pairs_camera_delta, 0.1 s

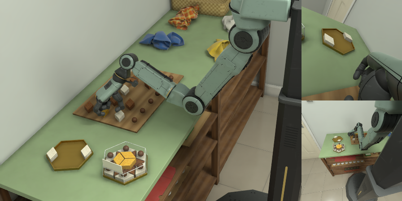R -185 60 1932, 8 82 56, -93 26 -25, 27, tips 22 24 129, 22 88 130, 8 52 89, -13 48 79. Base. Camera 1996, -8 -81 -58

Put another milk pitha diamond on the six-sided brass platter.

position x=+27 y=-14 z=+17 rotation rx=+0.4 ry=-5.8 rz=-4.5 grip=-1 thumb thumb_x=+0 thumb_y=+0 thumb_z=-1 index index_x=+0 index_y=+0 index_z=+0 middle middle_x=+0 middle_y=+0 middle_z=+0 ring ring_x=+0 ring_y=+0 ring_z=+0 | base forward=+0 left=+0 turn_left=+0.0
